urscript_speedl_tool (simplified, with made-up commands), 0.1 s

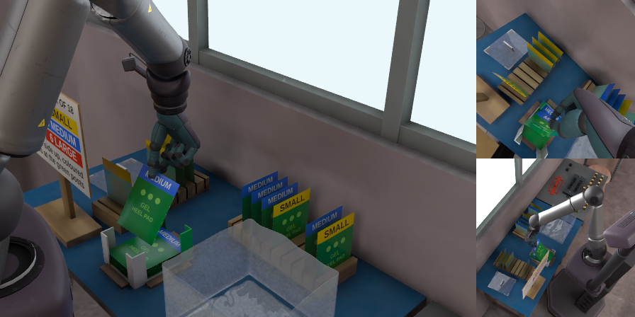R -152 542 945, -40 84 -37, 52 54 66, 0, tips 15 40 124, 16 54 125, 6 45 64, -10 42 58, -22 41 53. Base. Camera 707, 0 48 88, 100 -1 0

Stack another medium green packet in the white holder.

speedl(in_tool([-0.021, -0.005, 0.055, 0.00, 0.00, 0.00]), a=5)
rq_move(253)
set_thumb([0.000, 0.000, 0.000])
set_index([0.000, 0.000, 0.000])
set_middle([0.000, 0.000, 0.000])
set_ring([0.000, 0.000, 0.000])
set_little([0.000, 0.000, 0.000])
set_base([0.000, 0.000, 0.00])
